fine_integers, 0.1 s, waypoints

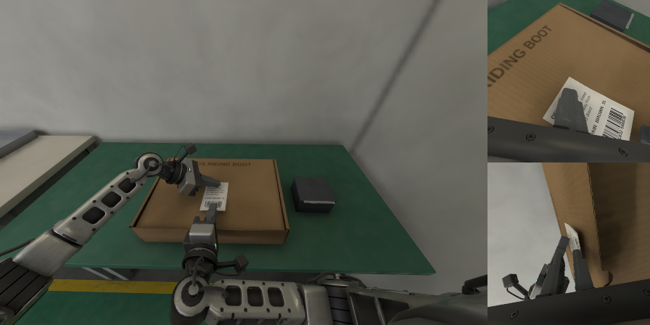R 381 15 121, 95 -22 -24, -24 6 -97, 14. L 492 0 108, 10 -76 -64, -99 -12 -1, 0. Base. Head -12 42. Camera 121 -17 525, 73 -15 -67, -21 -98 0
38114,1456,12073,-12499,15737,-12279,1400,49193,13,10751,18137,-16099,8605,0,0,0,0,-2088,7331

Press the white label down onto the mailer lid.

37505,-137,13006,-12575,15759,-12268,1400,49177,36,10241,18214,-16135,8473,84,-2,0,0,-2054,7332
